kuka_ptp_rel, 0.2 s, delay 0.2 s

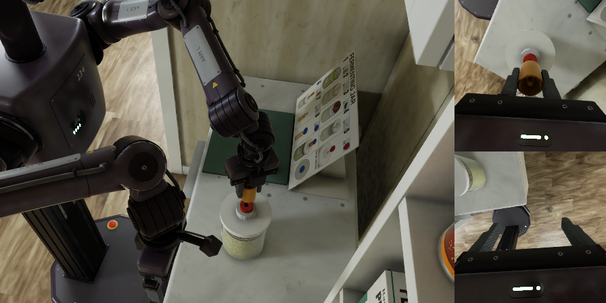R joints 155 45 -142 108 -80 39 136, 445 -297 366, 0 0 -100, 0 -100 0, 110. L joints 118 -6 -120 64 -73 39 -77, 549 -35 276, 0 0 -100, 83 56 0, 37. Torso joints 818. Base. Camera 607 -571 1095, -13 61 -78, 97 24 2

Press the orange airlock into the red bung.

L: PTP_REL {A1 -1.44, A2 0.11, A3 -0.23, A4 0.32, A5 1.02, A6 -1.39, A7 0.66}
L: GRIP(0.0)
